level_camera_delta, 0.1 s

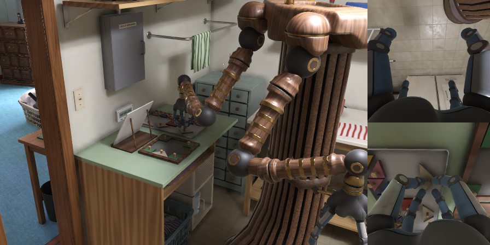R 8 898 2059, 0 100 0, -96 0 -27, 30, tips 0 -25 179, 25 0 179, 0 25 179, -25 0 179. L 539 822 956, 0 100 0, -23 0 97, 195, tips 0 110 179, 110 0 179, 0 -110 179, -110 0 179. Base. Camera 959, 0 39 92, 100 -1 0

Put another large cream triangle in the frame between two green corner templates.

R501505505501500501501t500500500i500500500m500500500r500500500 L500500500500500500500 B500500500
